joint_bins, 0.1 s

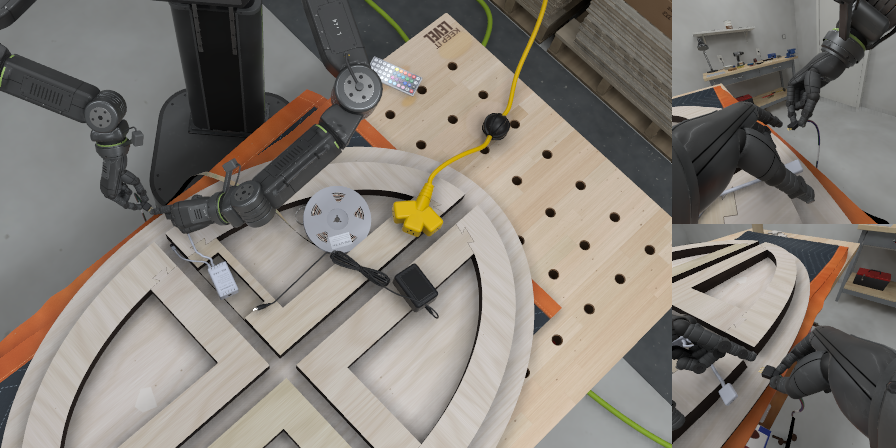R joints 81 44 -102 118 -145 63 -40, 522 -76 82, 17 59 -79, 82 -53 -21, 0, tips 13 30 104, 13 48 105, 5 38 53, -9 36 48, -19 35 43. L joints 72 30 -87 74 133 -49 -34, 527 -1 88, -41 -42 -81, -48 85 -20, 60, tips 13 10 103, 14 -89 104, 5 -36 63, -8 -34 54, -18 -33 50. Torso joints 811. Camera 1196 257 1643, -39 4 -92, -5 100 6

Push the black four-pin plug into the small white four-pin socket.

128 128 128 128 128 128 128 1 128 128 128 128 128 128 128 128 128 128 128 128 128 128 128 128 128 128 128 128 128 128 176 127 123 129 128 130 129 128 128 128 128 129 129 128 128 128 128
